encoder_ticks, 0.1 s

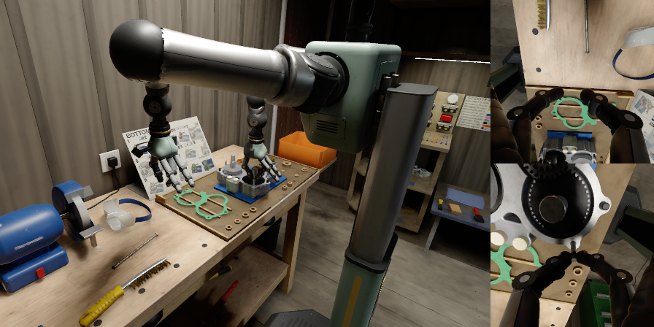R joints 97 7 -119 115 -62 -5 -4, 369 -5 135, 0 -1 -100, -94 -34 0, 2, tips 0 -8 144, 23 102 129, 0 11 145, -23 102 129. L joints 114 65 -123 115 -76 5 -42, 452 367 230, 0 0 -100, 100 -1 0, 21, tips 0 20 145, 23 -101 131, 0 -18 146, -23 -102 129. Torso joints 919. Base. Camera -198 833 632, 54 -74 -40, -80 -60 4
3154,2123,697,3356,1344,1994,1999,2,0,-8,144,23,102,129,0,11,145,-23,102,129,3351,2782,645,3359,1185,2100,1568,21,0,20,145,23,-101,131,0,-18,146,-23,-102,129,919,0,0,2048

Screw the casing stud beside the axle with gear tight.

3121,2132,725,3352,1306,1975,2294,0,0,4,138,23,102,130,0,3,142,-23,102,130,3347,2783,644,3359,1188,2097,1568,21,0,20,145,23,-103,128,0,-18,146,-23,-102,130,922,0,0,2048
